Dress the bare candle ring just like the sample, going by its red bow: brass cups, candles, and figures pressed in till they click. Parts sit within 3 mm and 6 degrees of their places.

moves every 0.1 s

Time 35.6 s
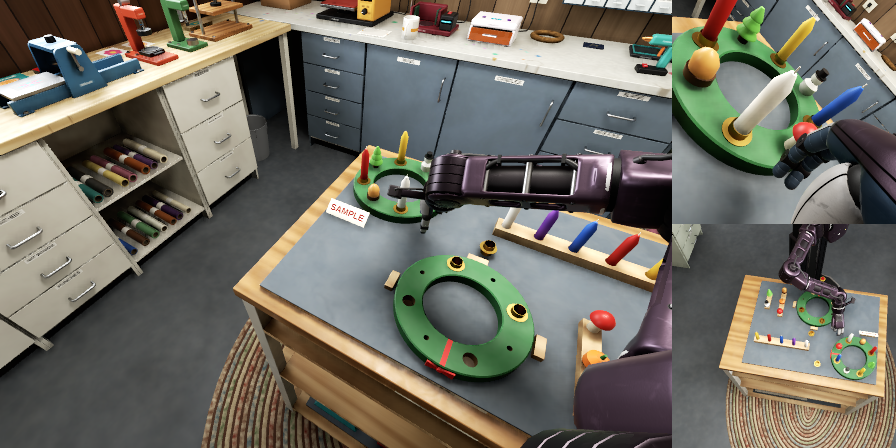C547 R543615365500600500529500596041t513512604i520567605m505566606r492534555l482533550e588550303 E480546

hold
hold
hold
R501500499
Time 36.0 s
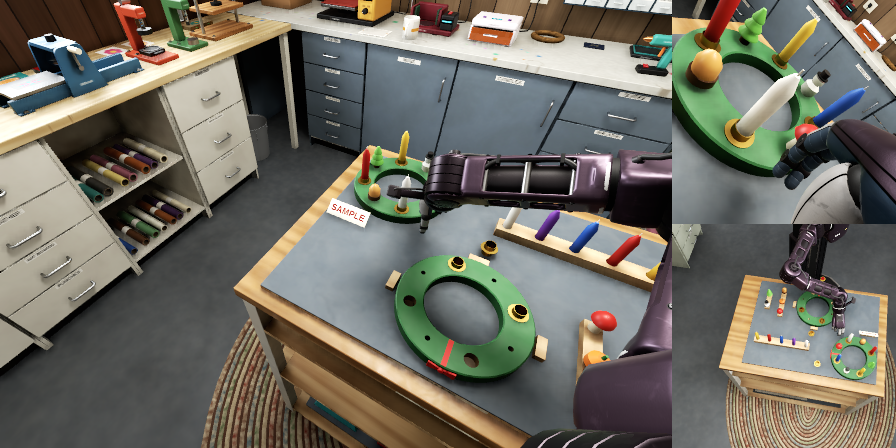C547 R543615365500600500529500596041t513512604i520567605m505566606r492534555l482533550e588550303 E480546

R507500501
R516500504500501500500
R530500507500503500500
R541499510500504500500
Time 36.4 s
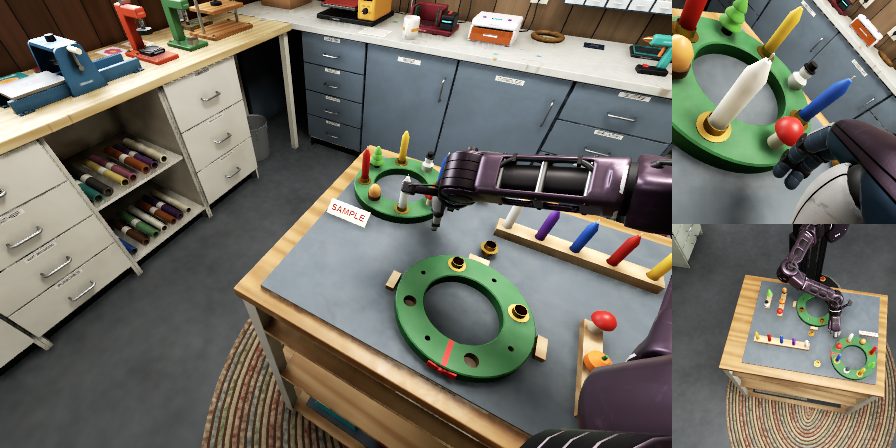C547 R552615367500600500531500595041t513512604i520567605m505566606r492534555l482533550e591551300 E480546

R547498514500505500500
R548498518500506500500
R545499524501506500500
R542499531501506500500e495497505
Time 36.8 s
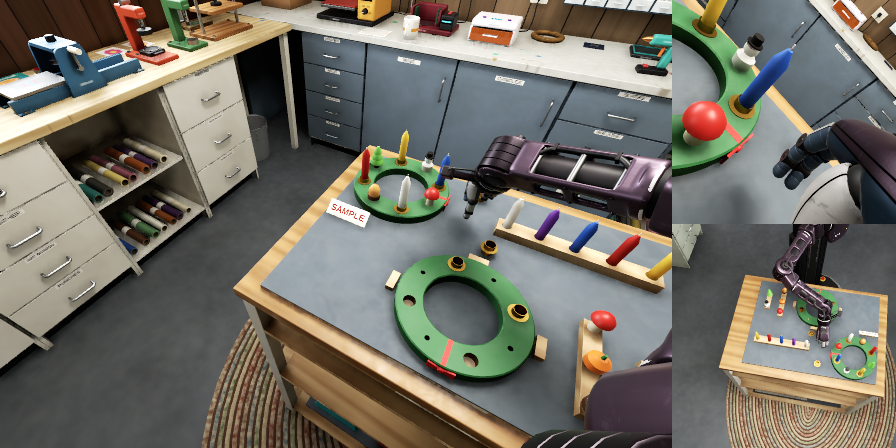C547 R570614375499600500538500592041t513512604i520567605m505566606r492534555l482533550e594552296 E480546

R536499537500506499500e485496517
R531498542500506499500e477497524
R526500542501505499500e472500527
R522501538501504500500
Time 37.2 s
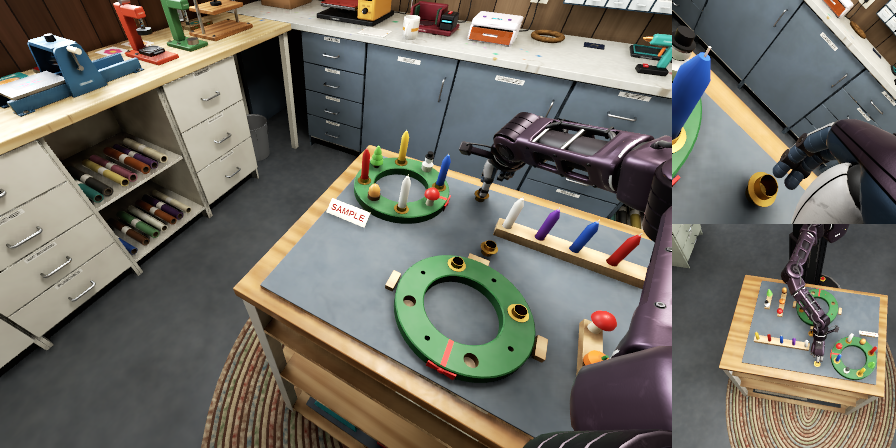C547 R583614391500600499545501589041t513512604i520567605m505566606r492534555l482533550e586551305 E480546

R514507525
R506512512
R501510503501501499500
hold
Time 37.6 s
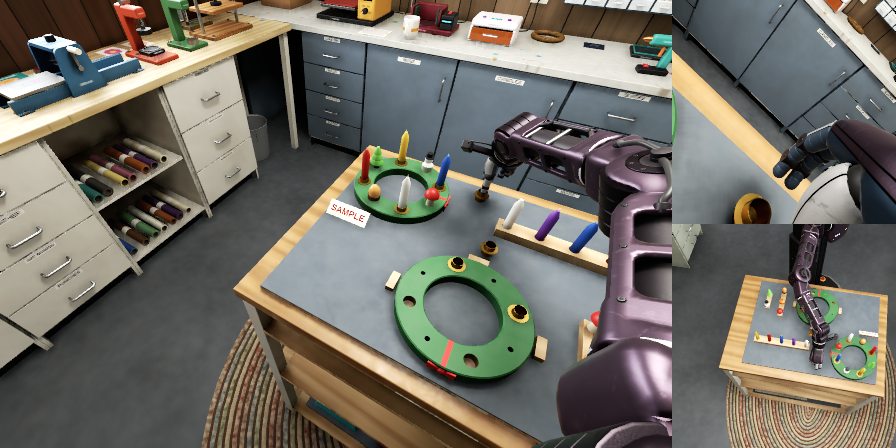C547 R586617396500600500547500588041t513512604i520567605m505566606r492534555l482533550e579555310 E480546

hold
hold
hold
hold
R498499498
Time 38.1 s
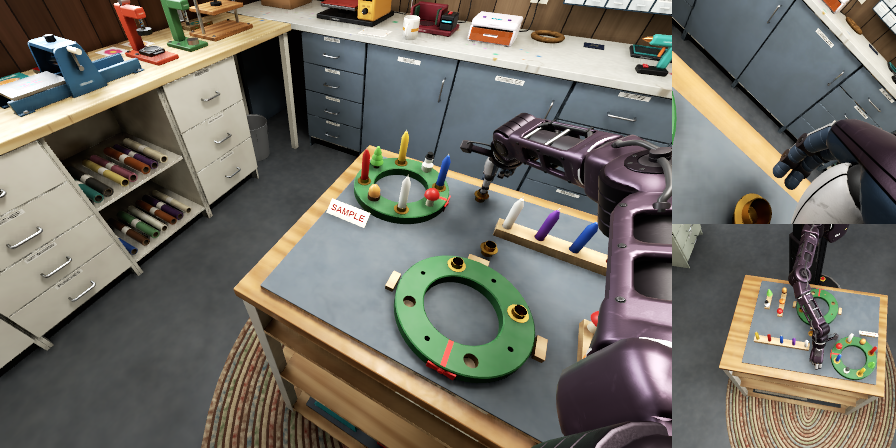C547 R586618396500600500547500588041t513512604i520567605m505566606r492534555l482533550e579555310 E480546

R497498496
hold
hold
hold
R500506500t499505500i500495500m500495500
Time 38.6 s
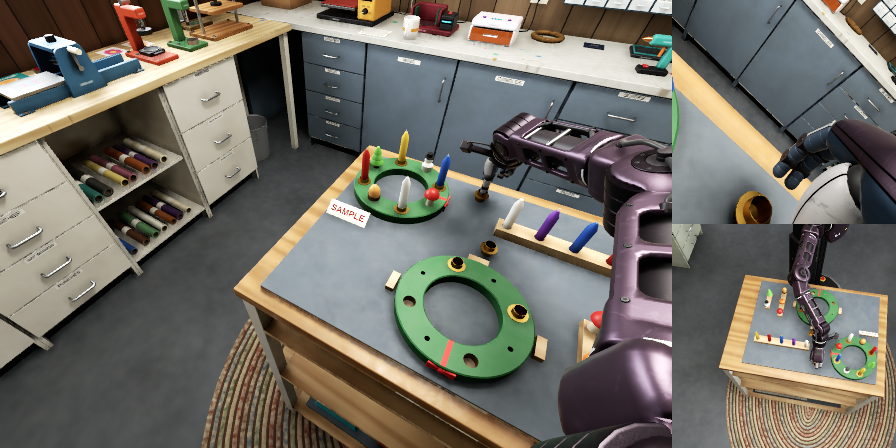C547 R585617396500600500547500588041t513512604i520567605m505566606r492534555l482533550e580554310 E480546

R500513501
R500517501
R499515500t500504499m500497499
R499509499t500499500m500499500
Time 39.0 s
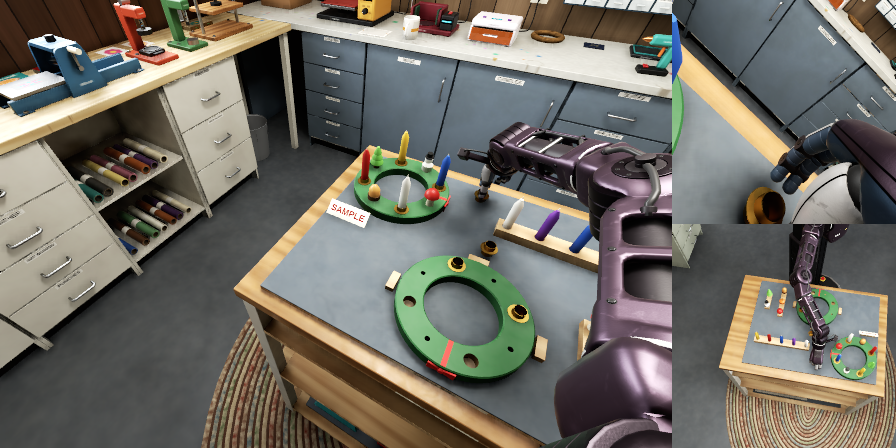C547 R586622396500600500547500588031t512517604i520562605m505561605r492534555l482533550e578557311 E480546

Rt501500500
Rt500499500m500501500
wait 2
Rt500504500i500495500m500495500
Rm500495500
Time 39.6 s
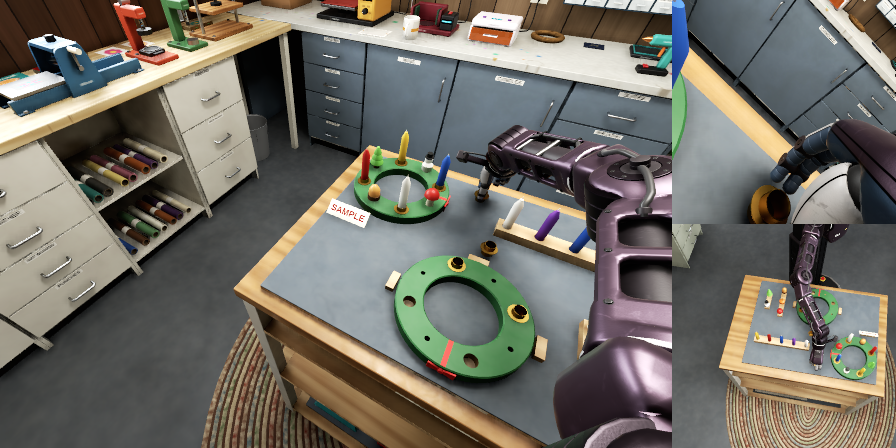C547 R586623396500600500547500588030t513518604i520561605m505561605r492534555l482533550e578558311 E480546

Rt500504500m500495500
Rt500504500i500495500m500495500
Ri500495500m500495500
Rt500503500i500495500m500495500
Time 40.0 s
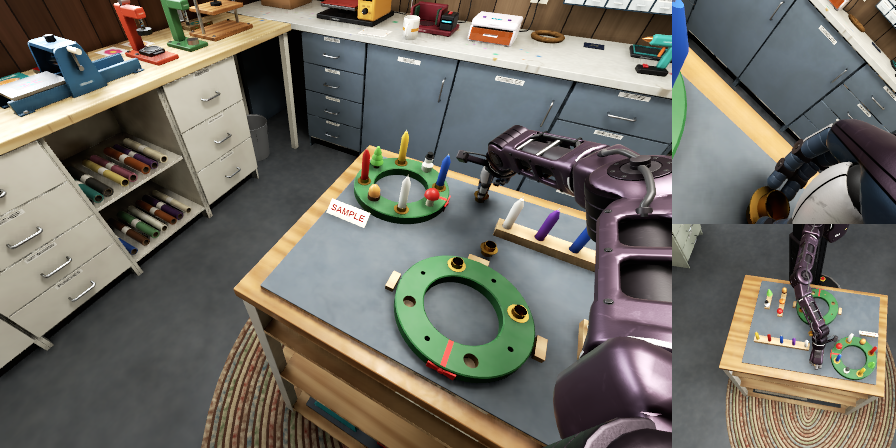C547 R586623396500600500547500588019t513522604i520554605m505554605r492534555l482533550e578558311 E480546

Rt500499500i500495500m500499500
Ri500495500
Ri500495500
Rt500504499i500499499m500498499
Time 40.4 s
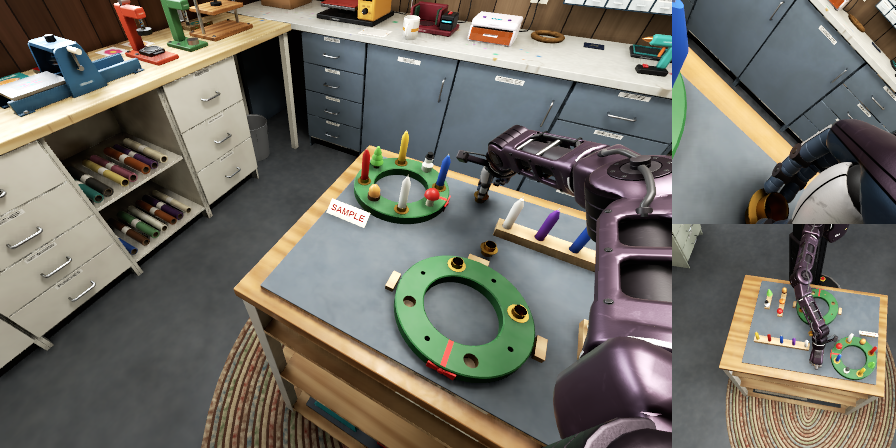C547 R586623396500600500547500588018t513521604i520550606m505553606r492534555l482533550e578558311 E480546

Rt501510498i499498499m500495498r500500499l500500499
Rr500500497l501500498
R498496497500498500500i499497499
R496488494500495500500i499496498l501501498
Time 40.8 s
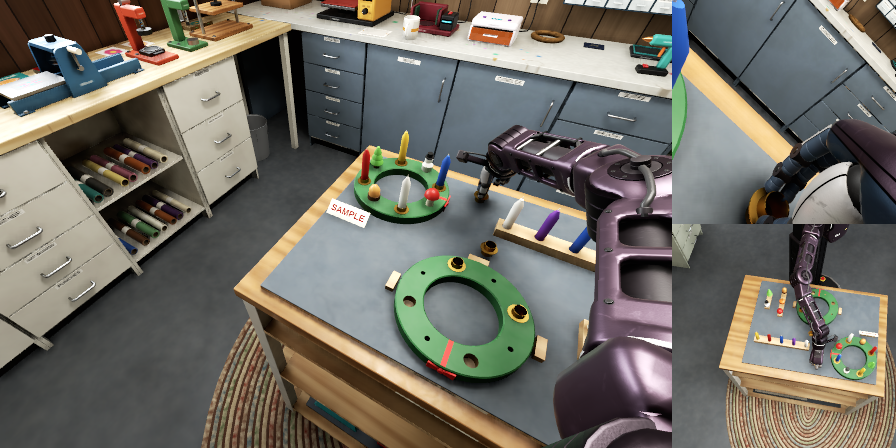C547 R585623396500600500546500589016t513523604i520551605m505552605r492534553l482533549e578557311 E480546

R490485486500491500500t501510498i499495498m500495498r500500498l501500498
R481487475500486500500r500500498
R476492467500482500500m499494498r500500498l500500498
R474494465500480500500t501512497i499494499r500500498l500500498
